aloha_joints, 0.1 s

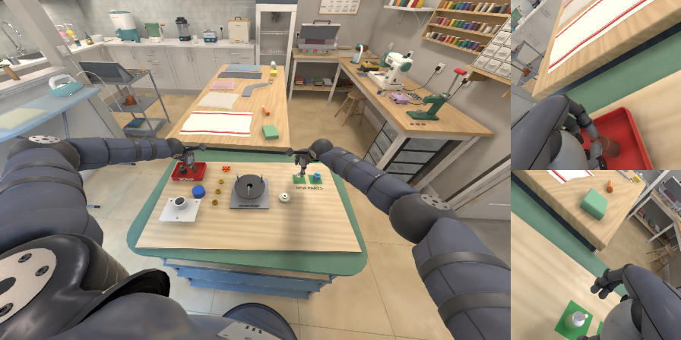R joints 75 -1 -92 41 -116 44 -151, 715 48 94, 0 0 -100, 92 39 0, 59, tips 15 9 125, 24 84 126, 6 84 125, -10 40 66, -21 39 59. L joints 84 69 -115 79 53 -38 71, 568 543 62, 0 0 -100, -85 -53 0, 0, tips 17 -36 106, 19 -54 108, 7 -45 62, -10 -42 56, -22 -41 51. Torso joints 798. Base. Head 22 46. Camera 126 31 651, 65 26 -72, 38 -93 0
[1.462, 1.199, -2.008, 1.381, 0.919, -0.659, 1.231, 0.00, 0.017, -0.036, 0.106, 0.019, -0.054, 0.108, 0.007, -0.045, 0.062, -0.010, -0.042, 0.056, -0.022, -0.041, 0.051, 1.318, -0.014, -1.597, 0.719, -2.021, 0.771, -2.643, 0.62, 0.015, 0.009, 0.125, 0.024, 0.084, 0.126, 0.006, 0.084, 0.125, -0.010, 0.040, 0.066, -0.021, 0.039, 0.059, 0.798, 0.000, 0.000, 0.000, 0.385, 0.799]

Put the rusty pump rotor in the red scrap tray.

[1.447, 1.194, -2.007, 1.374, 0.908, -0.648, 1.245, 0.00, 0.018, -0.041, 0.104, 0.020, -0.048, 0.105, 0.007, -0.044, 0.063, -0.010, -0.042, 0.056, -0.021, -0.041, 0.052, 1.318, -0.014, -1.597, 0.720, -2.022, 0.771, -2.642, 0.62, 0.015, 0.009, 0.125, 0.024, 0.084, 0.126, 0.006, 0.084, 0.125, -0.010, 0.040, 0.066, -0.021, 0.039, 0.059, 0.798, 0.000, 0.000, 0.000, 0.386, 0.799]
